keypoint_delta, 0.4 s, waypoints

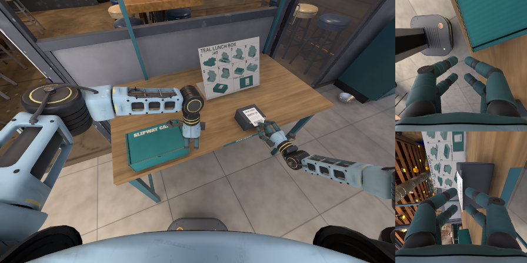R 329 574 447, -37 13 92, 5 99 -12, 13, tips 19 -14 131, 19 15 132, -19 16 131, -19 -15 131. L -23 519 306, -1 99 -13, 4 13 99, 11, tips 19 14 131, 19 -13 131, -19 -14 131, -19 14 131. Base. Head 0 54. Camera 1433, 0 81 58, 100 0 0

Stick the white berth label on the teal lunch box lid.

R496501513499514498498489501t500510500i500491500m500491500r500509500 L500500499501500505501499496t500500500i500500500m500500500r500500500 B500500500
